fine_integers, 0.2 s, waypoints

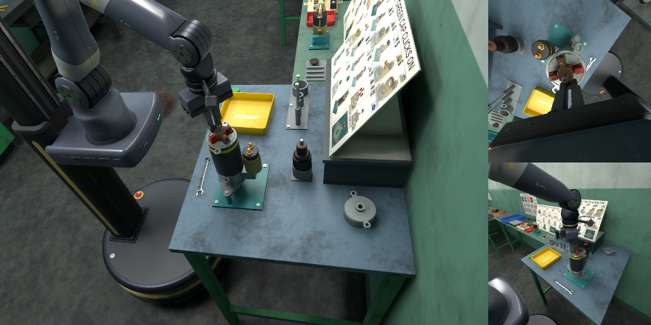R 447 -96 225, 0 0 -100, -71 -71 1, 9. Base. Camera 705 -663 793, -22 61 -76, 97 17 -14
44658,-9625,22509,28992,-11967,-29,903,0,0,0

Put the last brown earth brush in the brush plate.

44629,-9541,22473,28985,-11964,-29,2403,-8,0,0
